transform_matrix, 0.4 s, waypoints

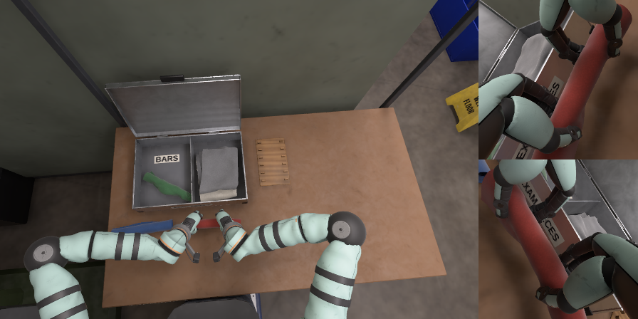R 431 -58 908, 0 0 -100, 93 37 0, 21, tips 16 24 104, 17 60 106, 2 54 105. L 434 37 907, 0 0 -100, -90 44 0, 19, tips 18 -24 104, 16 -58 106, 3 -53 105. Base. Camera 304 -98 1891, 34 -3 -94, -8 -100 0
right matrix: -0.370 0.929 -0.001 0.431 0.929 0.370 -0.001 -0.058 0.000 -0.002 -1.000 0.908; gripper: 0.021; thumb: 0.016 0.024 0.104; index: 0.017 0.060 0.106; middle: 0.002 0.054 0.105
left matrix: -0.444 -0.896 -0.001 0.434 -0.896 0.444 -0.001 0.037 0.002 0.000 -1.000 0.907; gripper: 0.019; thumb: 0.018 -0.024 0.104; index: 0.016 -0.058 0.106; middle: 0.003 -0.053 0.105
base: 0.000 0.000 0.000

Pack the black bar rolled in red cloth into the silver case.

right matrix: -0.371 0.929 -0.001 0.431 0.929 0.371 -0.002 -0.059 -0.001 -0.002 -1.000 0.978; gripper: 0.006; thumb: 0.016 0.051 0.093; index: 0.017 0.039 0.099; middle: 0.004 0.044 0.101
left matrix: -0.446 -0.895 -0.001 0.434 -0.895 0.446 -0.002 0.037 0.002 0.000 -1.000 0.978; gripper: 0.004; thumb: 0.016 -0.052 0.092; index: 0.017 -0.035 0.097; middle: 0.004 -0.043 0.101
